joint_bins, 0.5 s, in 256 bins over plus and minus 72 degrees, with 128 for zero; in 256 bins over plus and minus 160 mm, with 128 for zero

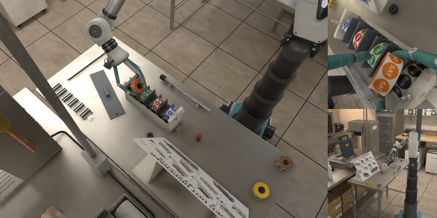R joints 24 83 -69 67 -26 68 -130, 386 -488 105, 16 71 -68, -14 -67 -73, 40, tips 0 -29 197, 23 10 197, -23 10 197. Torso joints 538. Base. Camera 855 -137 998, -43 -22 -88, -48 87 1

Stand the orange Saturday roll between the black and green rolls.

135 128 118 128 130 127 126 86 128 126 129 133 132 130 123 132 130 128 128 128 128
